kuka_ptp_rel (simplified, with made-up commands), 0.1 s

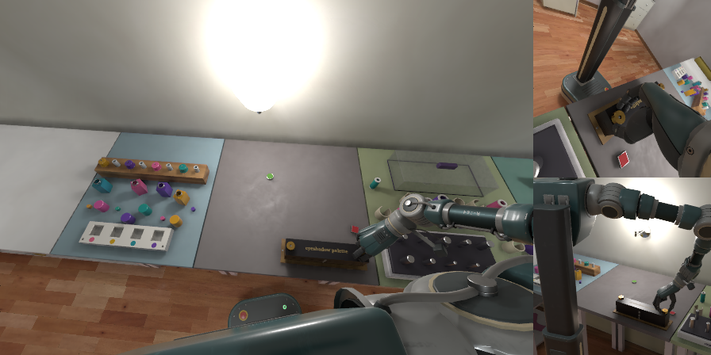R joints 36 80 -93 92 -53 48 51, 227 -360 86, -1 0 -100, -31 95 0, 30, tips 13 23 123, 23 67 124, 7 69 124, -10 43 56, -22 42 51. Torso joints 895. Base. Camera 119 -18 822, 52 -9 -85, -17 -99 0

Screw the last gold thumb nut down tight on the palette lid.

PTP_REL {A1 1.37, A2 -1.69, A3 -0.18, A4 0.27, A5 -6.05, A6 4.68, A7 -3.09}
GRIP(30.2)
SET_thumb({thumb_x 1.0, thumb_y -0.7, thumb_z 1.0})
SET_index({index_x 0.0, index_y 0.9, index_z 1.0})
SET_middle({middle_x 0.0, middle_y 1.5, middle_z 0.9})
SET_ring({ring_x 0.3, ring_y -1.3, ring_z 2.8})
SET_little({little_x 1.0, little_y -1.0, little_z 2.0})
